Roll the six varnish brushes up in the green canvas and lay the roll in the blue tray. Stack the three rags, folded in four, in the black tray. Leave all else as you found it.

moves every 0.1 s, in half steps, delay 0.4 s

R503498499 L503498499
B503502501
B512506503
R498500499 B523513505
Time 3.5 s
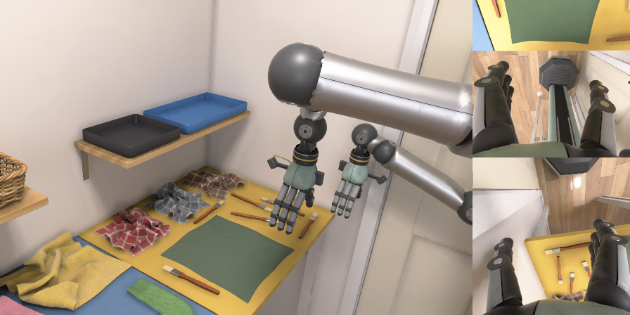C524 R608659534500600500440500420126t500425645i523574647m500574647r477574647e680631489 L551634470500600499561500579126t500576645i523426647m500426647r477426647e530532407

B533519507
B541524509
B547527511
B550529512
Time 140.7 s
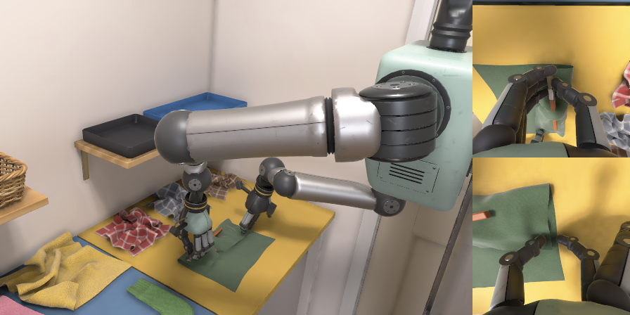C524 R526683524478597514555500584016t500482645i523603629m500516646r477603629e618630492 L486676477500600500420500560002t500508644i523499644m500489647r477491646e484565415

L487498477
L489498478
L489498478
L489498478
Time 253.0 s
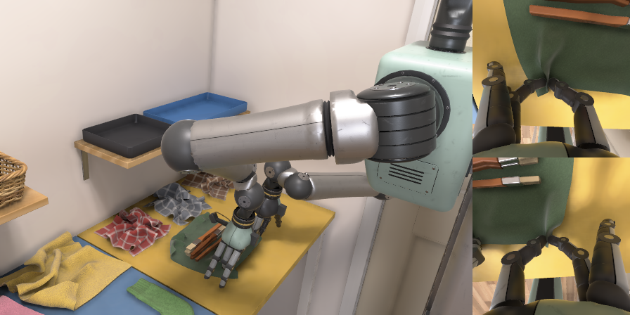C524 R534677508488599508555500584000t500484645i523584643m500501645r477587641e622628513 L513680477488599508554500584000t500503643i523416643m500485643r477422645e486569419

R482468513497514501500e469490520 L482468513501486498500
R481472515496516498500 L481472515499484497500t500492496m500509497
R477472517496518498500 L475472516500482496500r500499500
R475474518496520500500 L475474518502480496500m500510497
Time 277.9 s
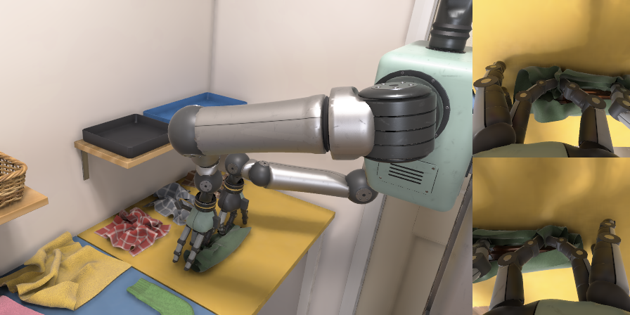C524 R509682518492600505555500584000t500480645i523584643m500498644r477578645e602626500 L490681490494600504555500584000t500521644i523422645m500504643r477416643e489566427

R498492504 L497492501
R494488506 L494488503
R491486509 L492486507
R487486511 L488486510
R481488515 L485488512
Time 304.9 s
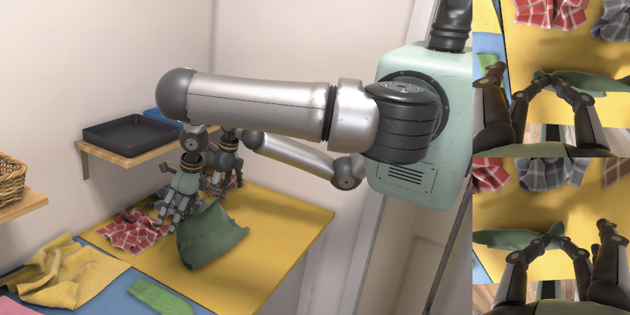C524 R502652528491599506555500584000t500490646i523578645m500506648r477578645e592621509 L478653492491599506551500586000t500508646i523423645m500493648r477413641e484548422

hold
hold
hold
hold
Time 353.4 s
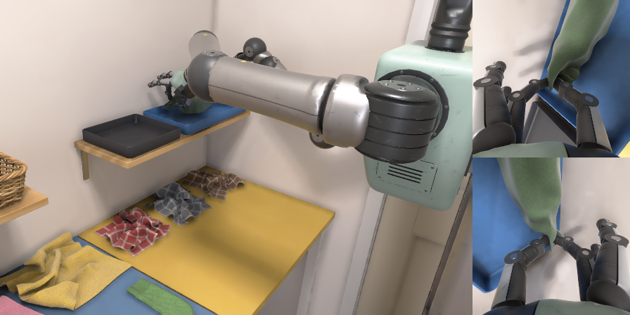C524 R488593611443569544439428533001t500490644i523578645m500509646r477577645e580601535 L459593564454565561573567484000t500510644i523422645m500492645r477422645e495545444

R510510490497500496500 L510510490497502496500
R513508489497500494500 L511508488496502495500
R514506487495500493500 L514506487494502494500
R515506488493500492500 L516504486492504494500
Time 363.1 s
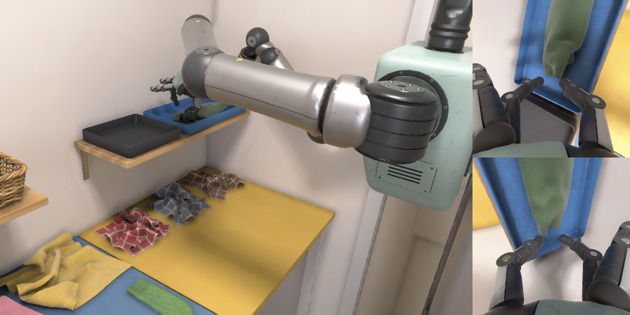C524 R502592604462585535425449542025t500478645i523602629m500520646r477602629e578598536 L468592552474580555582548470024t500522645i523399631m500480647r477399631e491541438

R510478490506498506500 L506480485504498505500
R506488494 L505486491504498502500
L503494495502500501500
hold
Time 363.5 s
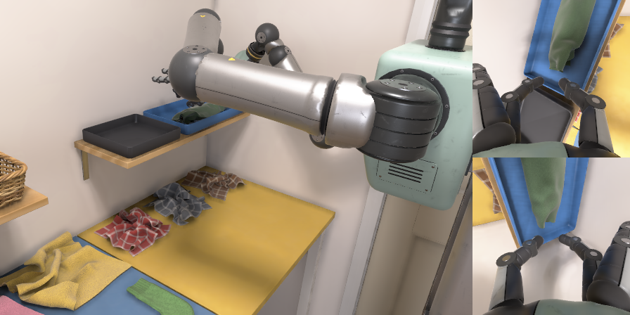C524 R505585601456580541428441537025t500478645i523602629m500520646r477602629e580601534 L470585547467573559580555477024t500522645i523399631m500480647r477399631e487540430

hold
hold
L502498496
R503496495
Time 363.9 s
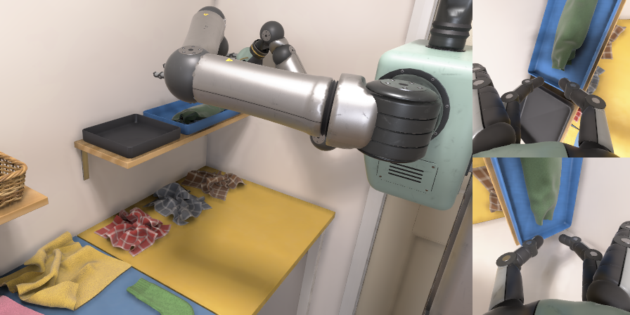C524 R506583600454578543429439536025t500478645i523602629m500520646r477602629e580601534 L471582545466572561580556479024t500522645i523399631m500480647r477399631e486540429

R507498488501502503500 L502500492501498503500
R512500477499504506500 L502500488502496508500
R520500463498506512500 L504502480505494516500
R527502449497508514500 L506502472505492521500
R530504443496510516500 L505502469507492522500
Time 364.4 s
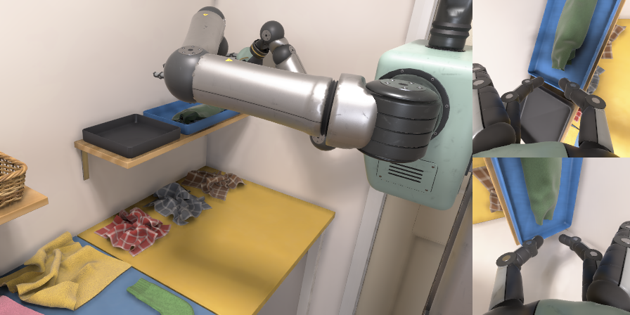C524 R507583600454578543430439536025t500478645i523602629m500520646r477602629e580602533 L471583545465571560579557479024t500522645i523399631m500480647r477399631e486540429

R527502449497508514500e515534463 L503504472508492520500
R520502463497506510500e510524473 L502504479503494515500
R512502477497504505500 L502502488502496510500
R506500489498502504500 L503500495
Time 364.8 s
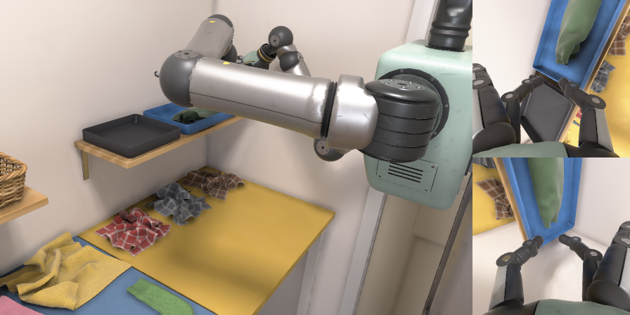C524 R511583592449574544437434541025t500478645i523602629m500520646r477602629e583607528 L471583541454565561573567484024t500522645i523399631m500480647r477399631e485541426

hold
hold
hold
hold
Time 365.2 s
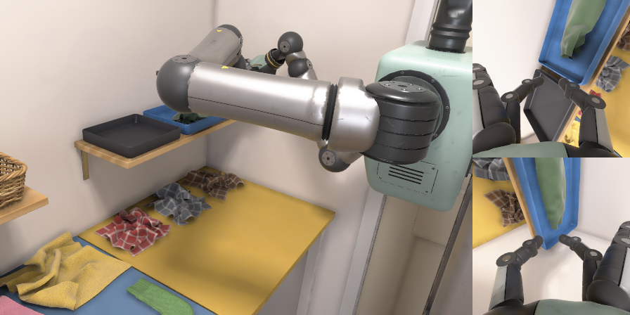C524 R515584585446571544444430545025t500478645i523602629m500520646r477602629e586613522 L471584537445558561566574489024t500522645i523399631m500480647r477399631e484543423

hold
L501498498
R503500499
hold
L503498499
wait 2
Le499534502
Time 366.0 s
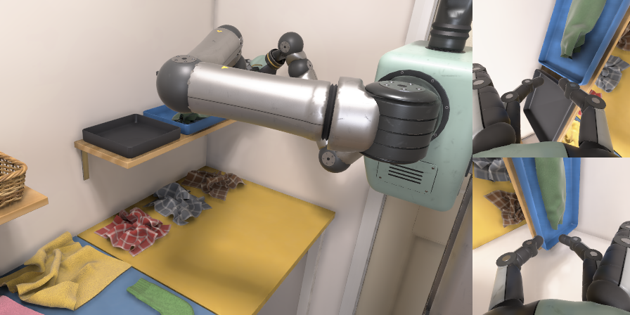C524 R515584585446571544444430545025t500478645i523602629m500520646r477602629e586613522 L471584537445558561566574489024t500522645i523399631m500480647r477399631e484543423

Le504570505
R501498498 Le511586508
Le519588512
Le524588515
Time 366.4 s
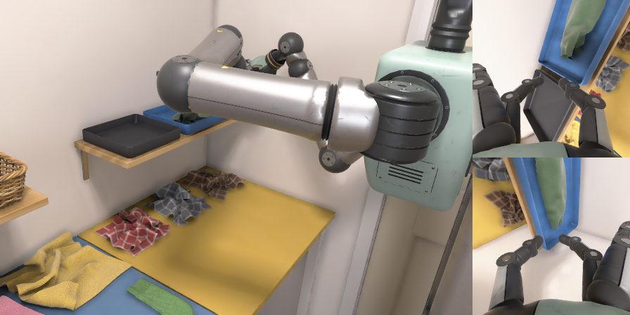C524 R515584585446571544444430545025t500478645i523602629m500520646r477602629e586613522 L471584538445558561566574489024t500522645i523399631m500480647r477399631e484546424

Le530588516
Le535580519
L502498496e542576520
Le546572520
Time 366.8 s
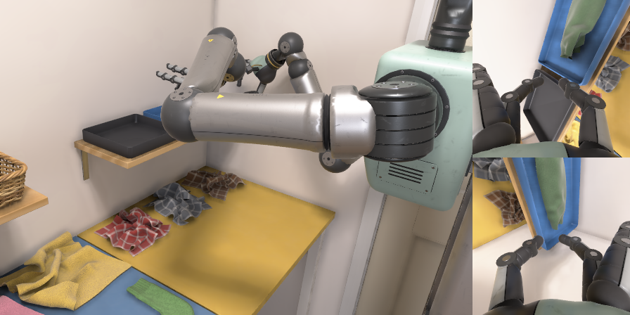C524 R515584585446571544444430545025t500478645i523602629m500520646r477602629e586613522 L471584538446558561566574489024t500522645i523399631m500480647r477399631e486560425

L502498496e547566518
L502498496e545560513
Le543552509
Le537542504
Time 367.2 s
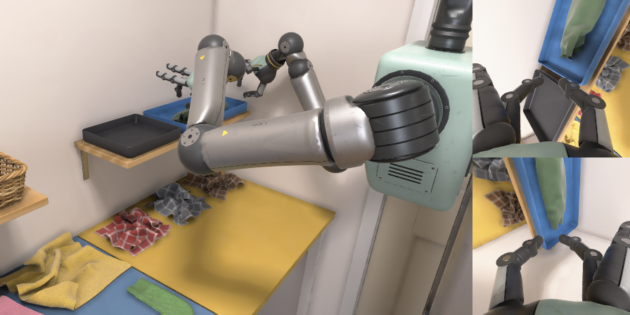C524 R515584585446571544444430545025t500478645i523602629m500520646r477602629e586613522 L471584538446558561566574488024t500522645i523399631m500480647r477399631e494578430

Le530536500
Le523530494
L502498496e520526492
Le515520492
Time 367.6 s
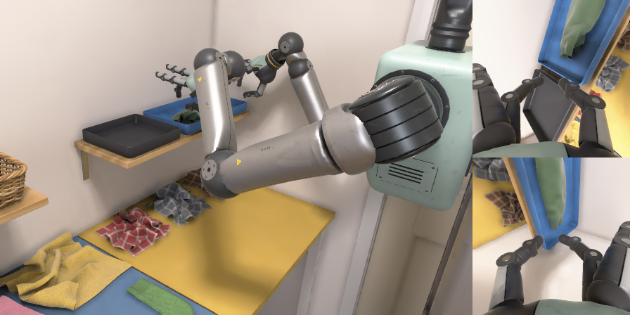C524 R515584585446571544444430545025t500478645i523602629m500520646r477602629e586613522 L471584538446558561567574488024t500522645i523399631m500480647r477399631e508595434

Le514520491
L502496496e513516493
Le510514494
Le509512496
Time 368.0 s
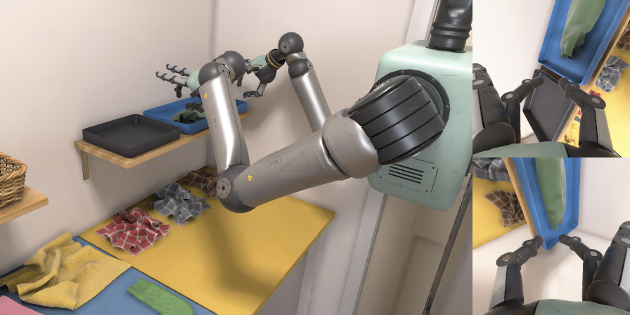C524 R515584585446571544444430545025t500478645i523602629m500520646r477602629e586613522 L471584538446558561567574489024t500522645i523399631m500480647r477399631e513600434

Le511510497
hold
hold
hold
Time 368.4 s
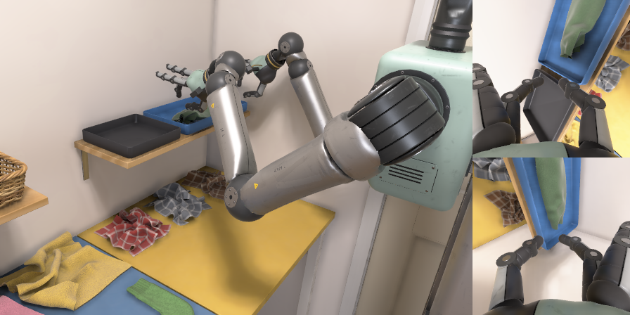C524 R515584585446571544444430545025t500478645i523602629m500520646r477602629e586613522 L471584538446558561566574488024t500522645i523399631m500480647r477399631e518605434

R504498488499502502500t500497500m500503500 L505500487500496500500t500503500m500497500
R509500480498504504500 L513502475499494497500
R514502465494508508500 L523504456501492494500
R521504452490512510500t500499500 L532504440503488490500
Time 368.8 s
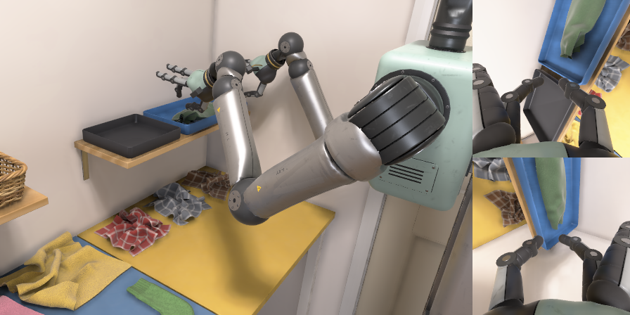C524 R515584585446571544444430545025t500478645i523602629m500520646r477602629e586613522 L471584538446558561566574489024t500522645i523399631m500480647r477399631e519606433

R523508444489514512500 L537506431504484488500
R521512443489516512500 L537510429502482488500
R515520447486518513500 L531520437503482486500e495516459
R509530453484518514500 L524530450506480485500e492514455
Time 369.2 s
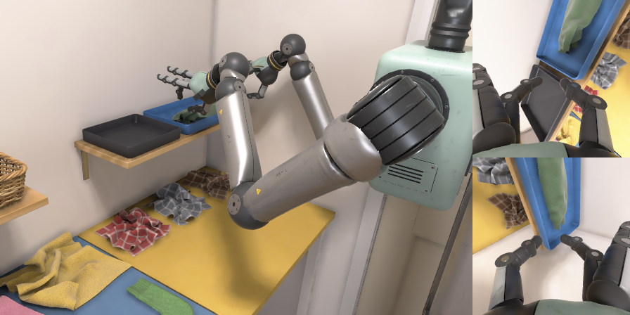C524 R517585580445571544450430550030t500475645i523602629m500523646r477602629e590617519 L475585531444559558569572493029t500524645i523399631m500478647r477399631e521610429

R502540458482520513500 L517540459508478484500
R497546462480522512500 L512546468509476482500
R498548465480522512500 L512548473510476481500
R496548464481522515500 L512548473510478481500
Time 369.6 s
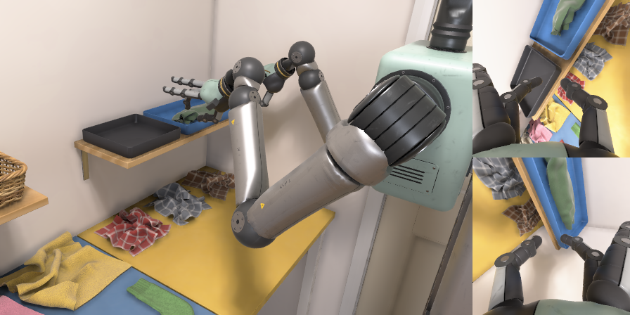C524 R521588569444570544462430561030t500475645i523602629m500523646r477602629e597621516 L481588518443563554575566502030t500525645i523399631m500477647r477399631e521613422

R496548464481522515500 L513548471509478482500
R496550464479522514500 L513550471509476482500
R495550468478522511500 L510550476509476482500
R493550471478522511500 L506552480510476481500
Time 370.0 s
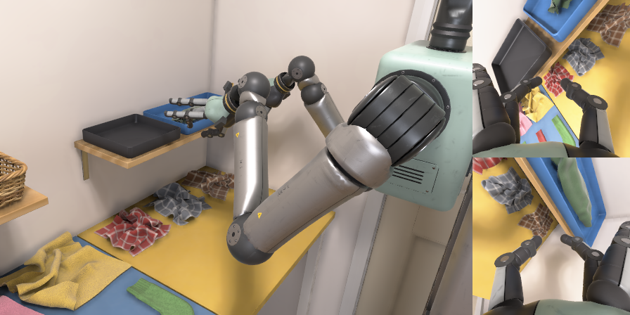C524 R520599560444571543482439577030t500475645i523602629m500523646r477602629e611626516 L485599510443567548582553523030t500525645i523399631m500477647r477399631e520616410

R490552476477522508500 L504552488508478481500
R490554481477522506500 L503554495505478482500
R488554485478524504500 L500554500504478484500
R485554485478524502500 L499554502505478482500
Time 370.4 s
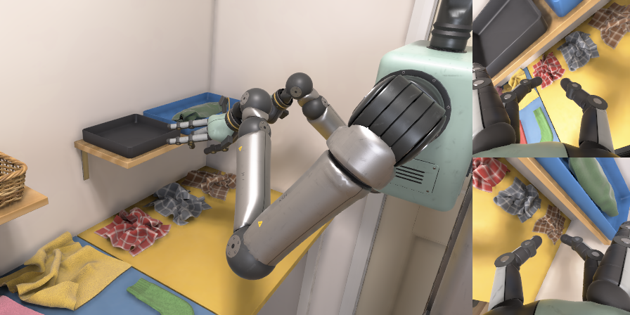C524 R519611553445572541501451587030t500475645i523602629m500523646r477602629e621626519 L487610504444571543582539542030t500525645i523399631m500477647r477399631e520617403

R487554486477522501500 L498556499505478482500
R488556485476522503500 L500558500505478482500
R486556484478522504500 L500556500504478484500
R485556485478522502500 L498556504504478484500
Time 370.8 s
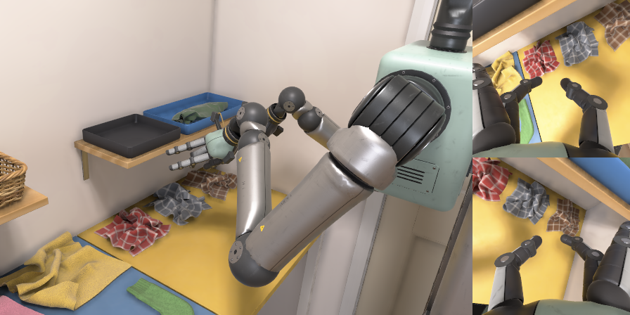C524 R516623549449577538519467592030t500475645i523602629m500523646r477602629e622626521 L487623504448577537578526557030t500525645i523399631m500477647r477399631e522619402

R483560493479520500500 L494560508504480484500
R478566499482520500500 L490564515502482483500
R474568507484518496500 L483568523501484485500
R469568511487514495500 L481570528500486487500
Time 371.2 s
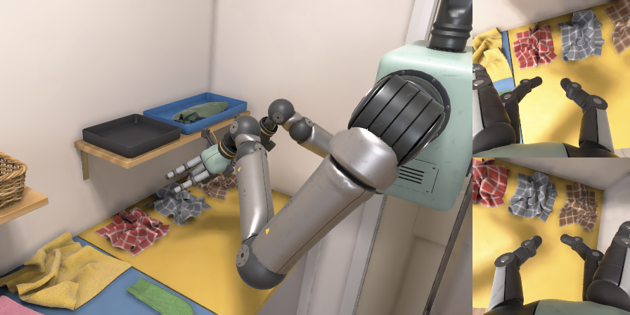C524 R514634546453582533534482592030t500475645i523602629m500523646r477602629e621627517 L487634504452582532571515569030t500525645i523399631m500477647r477399631e525620403

R471568512488512496500 L480568530499488488500
R475562509490510497500 L483560527500490491500
R480542508493508496500 L488542519501492494500
R489524503496506498500 L493526510500494496500
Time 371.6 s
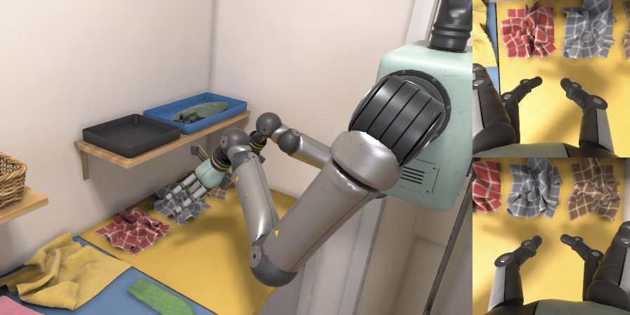C524 R509649546459587527547495588030t500475645i523602629m500523646r477602629e616628512 L484649507459587527562505578030t500525645i523399631m500477647r477399631e532623409

R497510501 L498510504
hold
hold
R501498498
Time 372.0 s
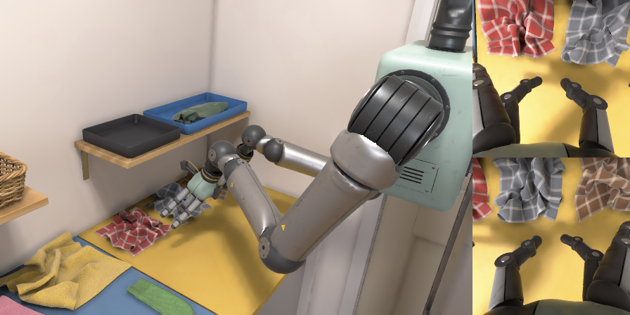C524 R502663549465591523554500584030t500475645i523602629m500523646r477602629e607627508 L480663514464590523555501583030t500525645i523399631m500477647r477399631e537622419

hold
hold
hold
R500498500 L501498498
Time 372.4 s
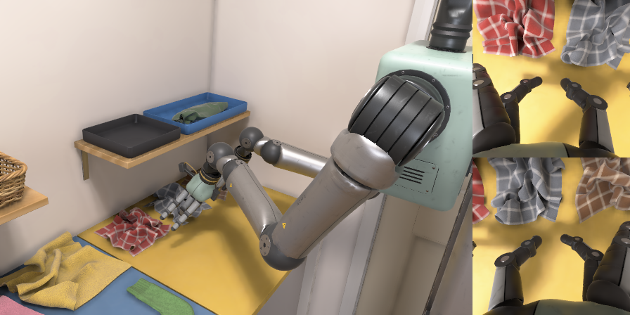C524 R502664549464590523555500584030t500475645i523602629m500523646r477602629e607627508 L480664514464590523555501584030t500525645i523399631m500477647r477399631e537622419

hold
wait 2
R504498500 L500502504501500498500t500498499i500498498m500503499r500498498
R506498501 L497506510501498498500t500494498i500500499m500509497r500500499
R510498503 L495512518t500498499i500498498m500503499r500498498
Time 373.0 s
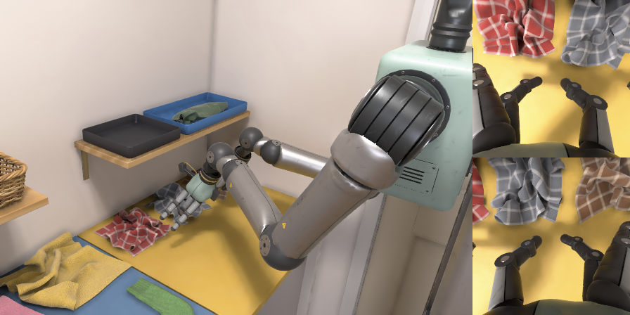C524 R502664549464590523555500584030t500475645i523602629m500523646r477602629e607626508 L480664514464590523555501584030t500525645i523399631m500477647r477399631e537622419

R512498504 L493516526501498498500t500494499i500499499m500508498r500499499
R515498506 L489518528501496498500t500501501i500496496m500496502r500496496
R516498508 L490520527
R518498509 L491520522501498498500
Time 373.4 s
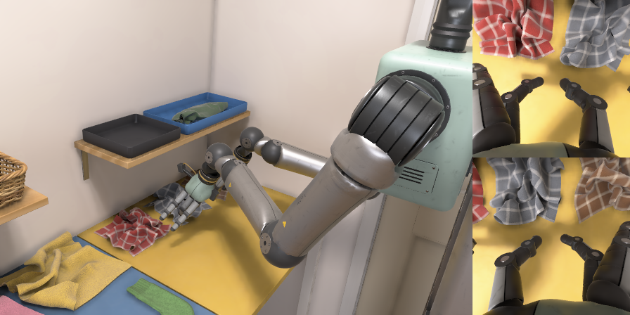C524 R503664550464590523555500584030t500475645i523602629m500523646r477602629e608627508 L479666516465591523554500584021t500521644i523401633m500483645r477401633e537621422

R517498507 L492518519i500498498
R515498506 L493518512m500499500
R513498505 L495516509r500496496
R510498503 L495512504i500495496
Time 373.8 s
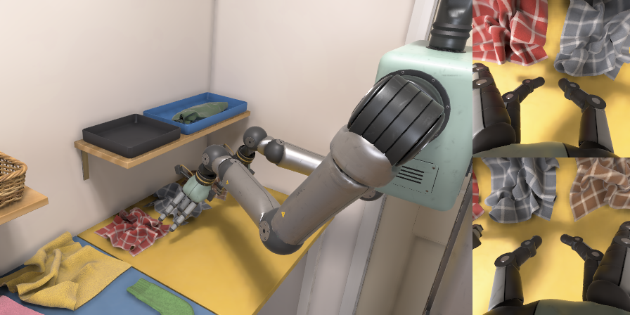C524 R506664552464590523555500584030t500475645i523602629m500523646r477602629e610627507 L476670523466591522552499585024t500522645i523401633m500480647r477402633e537618429

R506498501 L496506503
hold
Lr500496496
Li500498498
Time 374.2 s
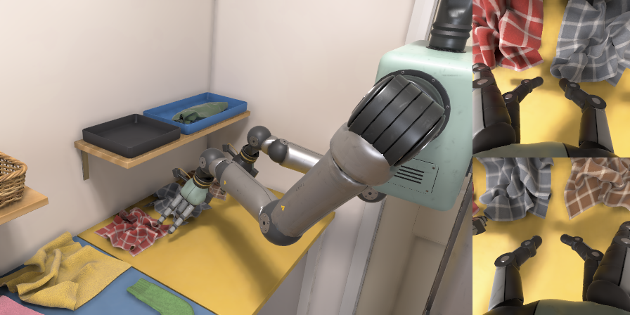C524 R509664553464590523555500584030t500475645i523602629m500523646r477602629e611628506 L475674525466591522552499585025t500522645i523403634m500479647r477402633e537616432

L501498498
hold
L500500500i500498498r500496496
L497504501
L496508500i500497497e490494506
L493510501
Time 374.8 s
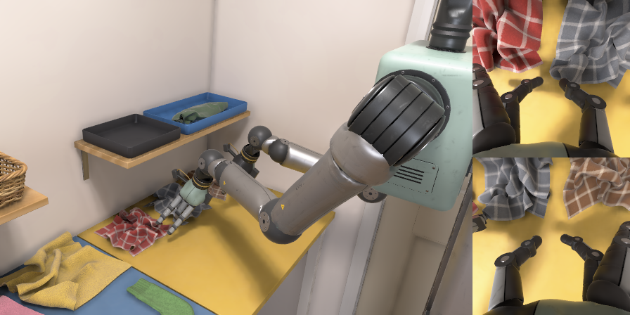C524 R509664553464590523555500584030t500475645i523602629m500523646r477602629e611628506 L474675526466591522552498585025t500522645i523399631m500479647r477402633e537616433

L493510501r500496496
L496512500
L498510499
L498510499
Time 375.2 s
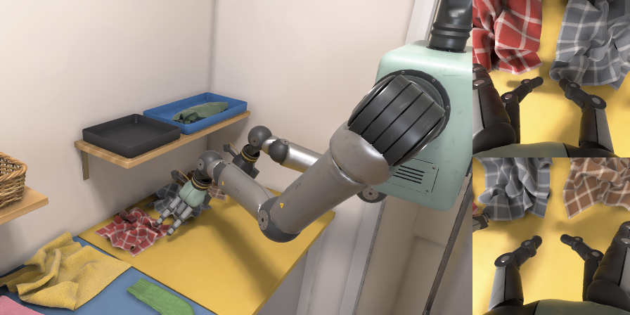C524 R509664553464590523555500584030t500475645i523602629m500523646r477602629e611628506 L473677526466591522552499585025t500522645i523399631m500479647r477402634e536615434

L498506499
L499504497r500496497
L501502498
hold
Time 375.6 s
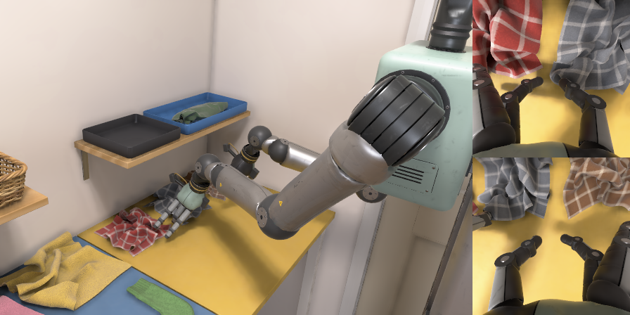C524 R509664553464590523555500584030t500475645i523602629m500523646r477602629e611628506 L472679527466591522552498585025t500522645i523399631m500479647r477403634e535614435

Lr500496496
hold
Lt500498500i500498498m500502500
Lt500495500m500505500
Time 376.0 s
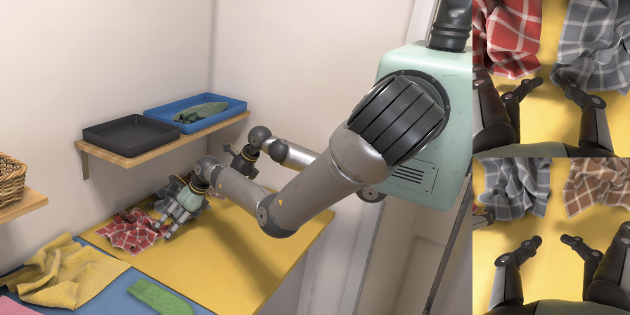C524 R509664553464590523555500584030t500475645i523602629m500523646r477602629e611628506 L472680527466591523552498585025t500522645i523399631m500479647r477401632e535614435

Lm500505500
Lt500495500m500505500
Lt500495500m500506500
Lt500495500m500505500
Lt500495500m500506500
Lt500495500m500506500
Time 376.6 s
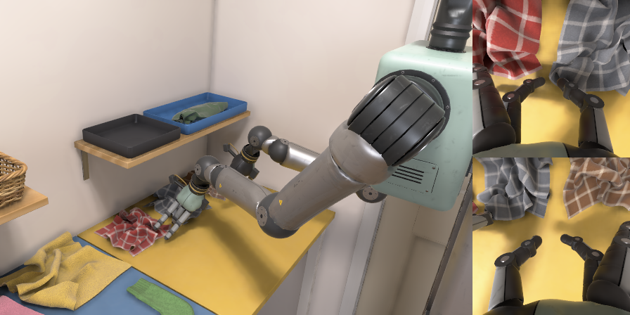C524 R509664553464590523555500584030t500475645i523602629m500523646r477602629e611628506 L472680527466591522552498585016t500518645i523400632m500484647r477402633e535614435

Lt500495500m500506500
Lt500495500m500506500
Lt500495500m500506499
Lt500495500m500506499
